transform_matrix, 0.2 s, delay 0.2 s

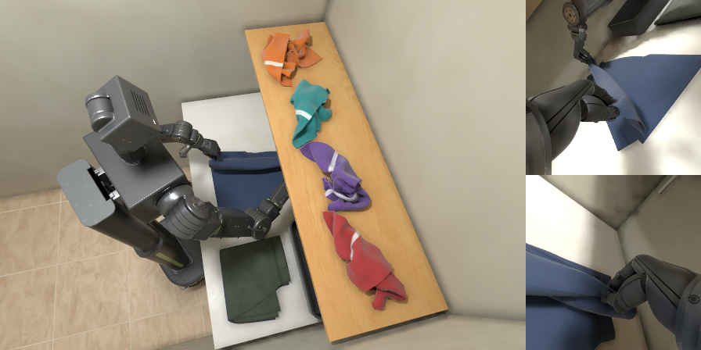R 624 -152 95, 10 7 -99, 80 59 12, 0, tips 15 24 104, 18 38 104, 3 36 104, -10 38 102, -24 40 92. L 300 68 139, 0 0 -100, -74 67 0, 0, tips 13 -45 103, 16 -59 105, 3 -55 106, -10 -50 103, -24 -52 92. Base. Camera 71 -467 1256, 29 27 -92, 78 -62 6
right matrix: -0.590 0.801 0.099 0.624 0.807 0.586 0.073 -0.152 0.001 0.123 -0.992 0.095; gripper: 0.000; thumb: 0.015 0.024 0.104; index: 0.018 0.038 0.104; middle: 0.003 0.036 0.104; ring: -0.010 0.038 0.102; little: -0.024 0.040 0.092
left matrix: -0.668 -0.744 -0.003 0.300 -0.744 0.668 0.001 0.068 0.002 0.003 -1.000 0.139; gripper: 0.000; thumb: 0.013 -0.045 0.103; index: 0.016 -0.059 0.105; middle: 0.003 -0.055 0.106; ring: -0.010 -0.050 0.103; little: -0.024 -0.052 0.092
base: 0.000 0.000 0.000

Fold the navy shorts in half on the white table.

right matrix: -0.590 0.801 0.100 0.622 0.807 0.585 0.075 -0.155 0.001 0.125 -0.992 0.096; thumb: 0.018 0.064 0.082; index: 0.014 0.017 0.091; middle: 0.005 0.027 0.098; ring: -0.010 0.039 0.102; little: -0.023 0.041 0.092
left matrix: -0.669 -0.743 -0.003 0.298 -0.743 0.669 0.001 0.066 0.001 0.003 -1.000 0.140; thumb: 0.019 -0.080 0.076; index: 0.017 -0.036 0.097; middle: 0.004 -0.042 0.100
